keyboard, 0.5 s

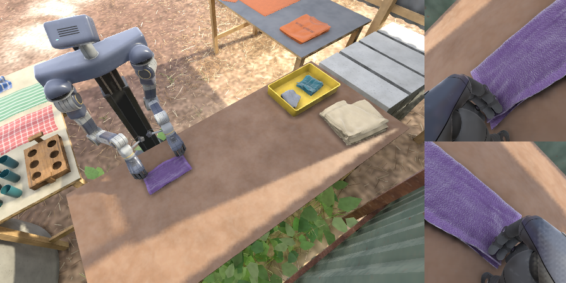R -502 1129 537, -5 100 7, 56 8 -83, 26, tips 14 26 125, 21 67 125, 4 67 125, -13 68 122, -28 70 109. L -320 1129 659, -4 100 7, -53 -8 85, 26, tips 15 -27 125, 21 -67 125, 4 -67 125, -13 -68 122, -27 -70 109. Base. Camera 1959, -8 84 54, 100 9 0

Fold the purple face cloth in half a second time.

R> a2 r27 w4 z3 thumb 0 -1 0 index 0 1 0 middle 0 1 0 ring 0 1 0 little 0 1 0 L> a2 r28 w3 z4 thumb 0 1 0 index 0 -1 0 middle 0 -3 0 ring 0 -1 0 little 0 -1 0
